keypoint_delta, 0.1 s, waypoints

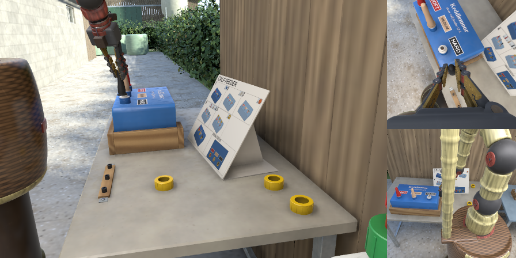R -268 125 1122, 11 86 49, 97 0 -22, 20. Camera 1197, -1 29 96, 100 4 0

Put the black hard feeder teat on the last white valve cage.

R505489540496498500488499505
